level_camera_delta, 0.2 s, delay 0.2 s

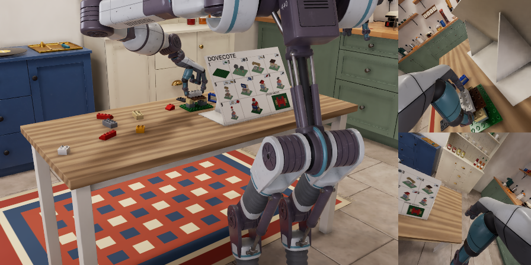R 651 242 1797, 0 100 0, -26 0 97, 119, tips 21 -14 152, 30 130 154, 6 130 155. L -19 519 1915, 1 100 0, -83 1 -55, 41, tips 21 -16 153, 22 -98 154, 9 -55 79. Base. Camera 594, 0 35 94, 100 0 0

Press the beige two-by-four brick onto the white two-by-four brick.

R500500500 L473446483500501500514t500509500i500490500m500501510 B500500500
